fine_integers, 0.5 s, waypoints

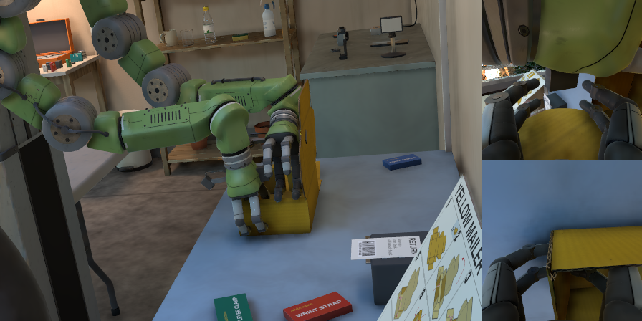R 471 -106 13, 14 6 -99, 0 100 6, 24, tips 18 -20 131, 18 20 131, -18 20 130, -18 -20 130. L 539 -140 121, 4 -85 -53, 4 53 -85, 65, tips 18 39 145, 18 -43 146, -18 -43 145, -18 38 145. Base. Camera 766 -1410 594, -22 93 -30, 97 19 -13
47060,-10615,1293,-9,30016,833,2356,1832,-1972,13079,1842,1985,13061,-1842,1968,13047,-1842,-1982,13019,53882,-13968,12078,299,26976,-15008,6517,1832,3851,14463,1842,-4265,14558,-1842,-4302,14518,-1842,3808,14489,0,0,0

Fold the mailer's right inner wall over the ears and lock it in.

47209,-10951,993,-14,30017,809,0,1833,-251,11994,1842,-591,11350,-1842,-634,11387,-1842,541,11380,53843,-14039,11718,340,27032,-15030,7967,1894,5350,14471,1842,-4358,14625,-1842,-4360,14515,-1842,5519,14508,9,3,4
